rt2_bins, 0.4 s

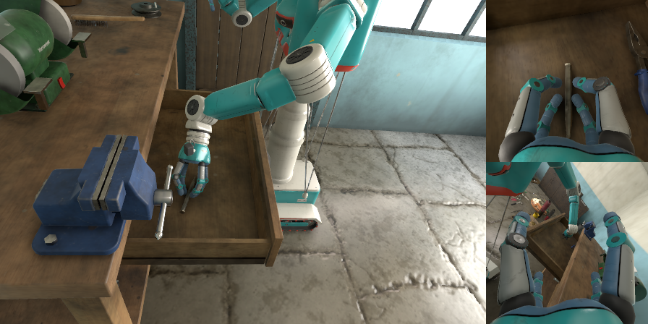R 380 -64 356, -23 95 -19, 97 23 0, 126, tips 0 -73 123, 72 0 123, 0 72 123, -72 0 123. L 427 597 27, 13 67 -73, 80 36 48, 28, tips 0 21 123, 19 0 123, 0 -20 123, -20 0 123. Camera 388 1107 609, -13 -73 -67, -99 7 12

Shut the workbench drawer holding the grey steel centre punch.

0 128 128 128 128 128 128 0 128 128 128 128 128 128 128 128 128 128 128 128 118 135 176 119 129 88 214 128 124 128 124 128 128 128 133 128 133 128 128
